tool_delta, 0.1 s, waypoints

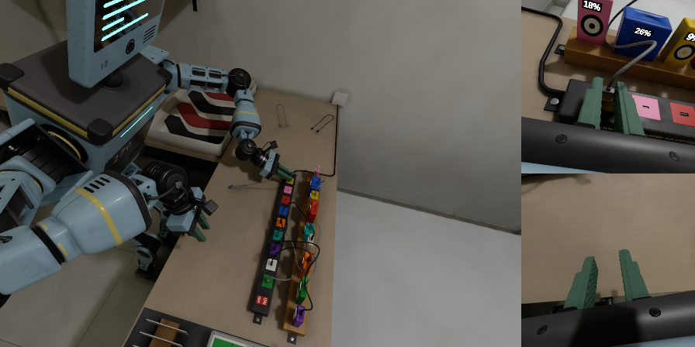R -100 596 323, 31 95 -5, -14 0 -99, 26. L 185 719 654, 88 41 -22, -24 0 -97, 14. Base. Camera 767, 7 73 68, 100 -9 0

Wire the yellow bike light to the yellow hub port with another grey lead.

R500500501500500500500 L487500509500478500486 B500500500
